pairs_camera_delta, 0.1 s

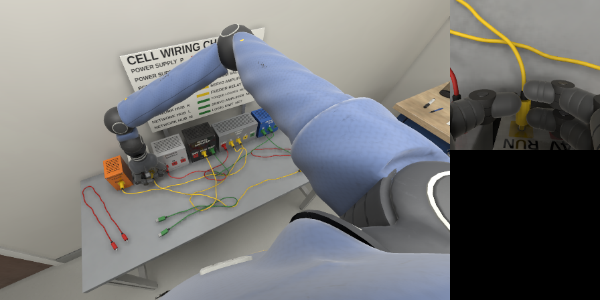R -335 132 889, -1 61 80, -89 35 -28, 3, tips 0 -16 159, 15 8 161, -15 13 161. Base. Head -26 52. Camera 828, 0 -62 -79

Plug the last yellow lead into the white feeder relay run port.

position x=-5 y=-10 z=+7 rotation rx=+0.9 ry=-0.3 rz=+0.3 grip=-3 thumb thumb_x=+0 thumb_y=+20 thumb_z=-14 index index_x=+0 index_y=-17 index_z=-11 middle middle_x=+0 middle_y=-18 middle_z=-10 | head pan=-0.1 tilt=+0.0
